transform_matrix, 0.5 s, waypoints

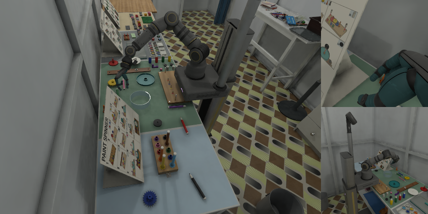R 553 111 164, -19 55 -81, 96 29 -2, 17, tips 13 19 105, 13 60 105, 5 36 62. Base. Camera 524 905 858, -17 -65 -74, -98 20 5
matrix: -0.224 0.956 -0.188 0.553 0.783 0.292 0.550 0.111 0.580 -0.024 -0.814 0.164; gripper: 0.017; thumb: 0.013 0.019 0.105; index: 0.013 0.060 0.105; middle: 0.005 0.036 0.062
base: 0.000 0.000 0.000

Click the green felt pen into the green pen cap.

matrix: -0.085 0.995 -0.050 0.604 0.860 0.098 0.501 -0.037 0.504 0.000 -0.864 0.093; middle: 0.005 0.037 0.062
